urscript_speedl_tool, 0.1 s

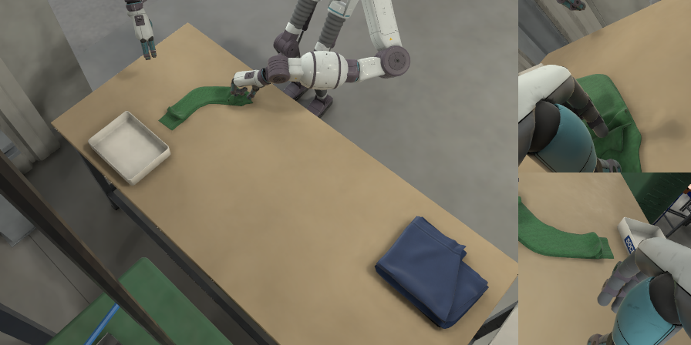R -475 1542 1435, 0 100 1, 20 1 -98, 40, tips 22 28 153, 30 88 155, 6 89 154. L -103 1651 1280, -16 99 2, 98 16 -15, 18, tips 21 -31 153, 23 -85 155, 8 -54 93. Base. Camera 1677, -2 88 48, 100 2 0

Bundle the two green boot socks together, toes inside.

speedl(in_tool([0.000, 0.000, 0.000, 0.00, 0.00, 0.00]), a=5) # right
rq_move(170) # right
set_thumb([0.000, 0.000, 0.000]) # right
set_index([0.000, 0.000, 0.000]) # right
set_middle([0.000, 0.000, 0.000]) # right
speedl(in_tool([-0.001, 0.003, 0.020, 0.00, 0.00, 0.00]), a=5) # left
rq_move(215) # left
set_thumb([0.000, 0.000, 0.000]) # left
set_index([0.000, 0.000, 0.000]) # left
set_middle([0.000, 0.000, 0.000]) # left
set_base([0.000, 0.000, 0.00])
